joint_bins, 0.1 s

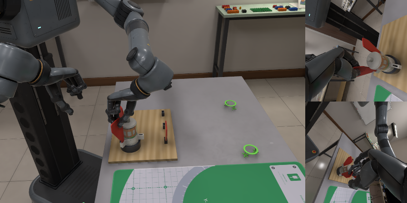R joints -19 95 -3 119 -45 50 71, 394 -234 1022, 31 16 -94, -19 98 11, 35, tips 16 11 123, 27 81 125, 6 43 75, -13 40 67. L joints 68 2 -60 52 105 -98 -136, 464 -143 907, -11 -40 -91, 99 -13 -6, 0, tips 17 -40 123, 24 -55 125, 6 -54 124, -14 -43 56. Torso joints 721. Camera 888 -680 1426, -40 73 -55, 89 46 -4

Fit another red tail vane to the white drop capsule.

128 128 128 128 128 128 128 92 128 128 128 128 128 128 128 128 128 128 128 128 128 127 128 126 127 128 126 0 128 128 128 128 128 128 128 128 128 128 128 128 128
